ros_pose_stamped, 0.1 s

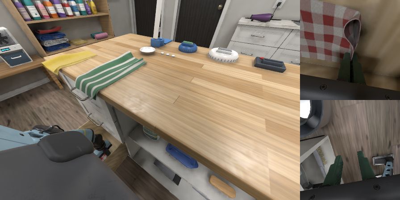R 239 -459 509, 0 -1 -100, -100 0 0, 31. L 319 470 187, 4 -26 -97, 100 -1 4, 3. Base. Head 35 44. Camera 261 47 1053, 59 41 -69, 58 -82 0
right_pose: {position: {x: 0.2394, y: -0.4586, z: 0.5089}, orientation: {x: 0.707, y: -0.707, z: 0.003, w: 0.004}}
right_gripper: {position: 0.0313}
left_pose: {position: {x: 0.3192, y: 0.4698, z: 0.1866}, orientation: {x: 0.705, y: 0.697, z: -0.079, w: 0.105}}
left_gripper: {position: 0.0028}
base: {forward: 0.0000, left: 0.0000, turn_left: 0.000}
head: {pan: 0.614, tilt: 0.768}

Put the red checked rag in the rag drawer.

left_pose: {position: {x: 0.3204, y: 0.4700, z: 0.1861}, orientation: {x: 0.705, y: 0.697, z: -0.078, w: 0.106}}
left_gripper: {position: 0.0018}
base: {forward: 0.0001, left: 0.0000, turn_left: 0.000}
